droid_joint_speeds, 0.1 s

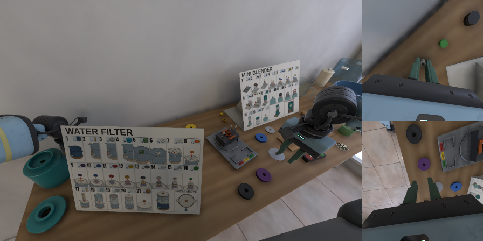R joints 117 86 -93 123 -92 87 -68, 383 -417 154, 0 0 -100, 96 26 0, 27. L joints 116 35 -119 63 -72 52 160, 646 305 21, 15 -14 -98, -67 -74 0, 15. Torso joints 392. Base. Head -12 43. Camera 200 -18 561, 71 -16 -69, -21 -98 0

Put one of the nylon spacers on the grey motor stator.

[0.00, 0.00, 0.00, 0.00, 0.00, 0.00, 0.00, 0.75, 0.03, 0.05, -0.01, 0.06, -0.01, 0.00, 0.01, 0.90, 0.000, 0.000, 0.000, 0.00, 0.00, 0.00]
